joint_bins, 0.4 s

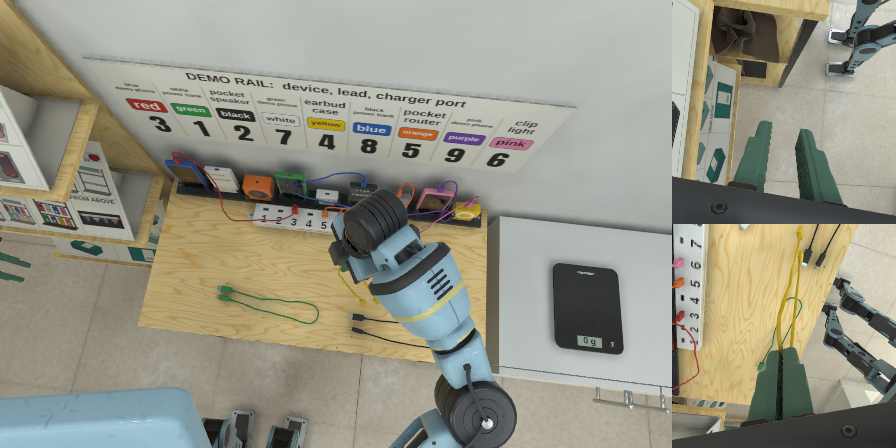R joints 127 43 -85 83 112 -105 -73, 515 -245 329, -12 17 -98, -87 -49 2, 2. L joints 98 78 -75 85 112 -92 -89, 444 480 168, -6 -41 -91, -99 12 1, 22. Torso joints 448. Base. Camera 343 -249 1123, 30 4 -95, 12 -99 0

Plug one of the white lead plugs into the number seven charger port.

118 76 126 83 121 128 77 1 127 127 127 127 128 129 127 52 130 128 128 128
